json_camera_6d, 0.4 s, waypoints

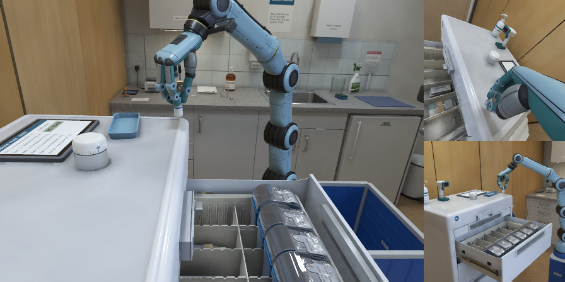R -86 -112 763, -2 92 39, -75 24 -61, 5, tips 18 44 148, 29 67 149, 7 67 149, -12 51 67, -26 50 61. Camera 1515, 3 -92 -39
{"arm": {"position": [-0.086, -0.112, 0.763], "rotation": [0.659, 0.305, -0.688, -0.752, 0.238, -0.615], "gripper": 0.005, "thumb": [0.018, 0.044, 0.148], "index": [0.029, 0.067, 0.149], "middle": [0.007, 0.067, 0.149], "ring": [-0.012, 0.051, 0.067], "little": [-0.026, 0.050, 0.061]}}

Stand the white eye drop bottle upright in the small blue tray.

{"arm": {"position": [-0.200, -0.111, 0.766], "rotation": [0.777, 0.264, -0.571, -0.629, 0.283, -0.724], "gripper": 0.000, "thumb": [0.019, 0.054, 0.145], "index": [0.028, 0.062, 0.147], "middle": [0.007, 0.063, 0.147], "ring": [-0.013, 0.052, 0.066], "little": [-0.025, 0.049, 0.061]}}
